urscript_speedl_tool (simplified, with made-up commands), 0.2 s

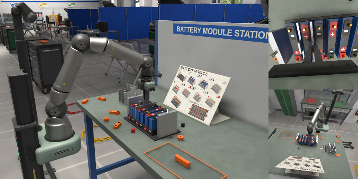R 60 497 1319, 0 100 0, 52 0 -85, 6. Base. Camera 634, -1 31 95, 100 2 0

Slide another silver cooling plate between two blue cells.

speedl(in_tool([0.003, -0.002, 0.075, 0.00, 0.00, 0.00]), a=5)
rq_move(255)
set_base([0.000, 0.000, 0.00])
